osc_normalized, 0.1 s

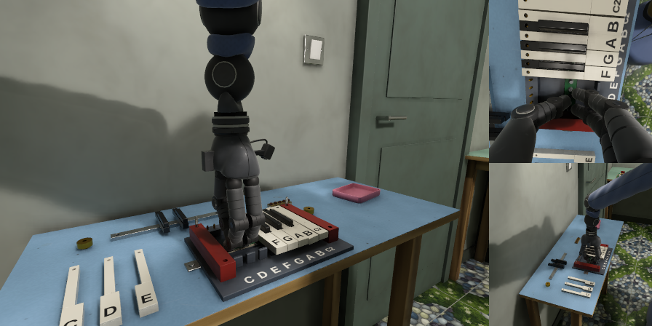R 492 -631 837, 0 0 -100, -17 99 0, 0, tips 0 -11 176, 15 12 178, -15 12 177. Base. Camera 608 -241 1047, -33 -92 -20, -94 34 -1

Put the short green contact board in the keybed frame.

[0.000, 0.000, 0.000, 0.000, 0.000, 0.000, 0.98, 0.000, -0.050, 0.016, 0.000, 0.044, 0.012, 0.000, 0.037, 0.012, 0.000, 0.000, 0.000]
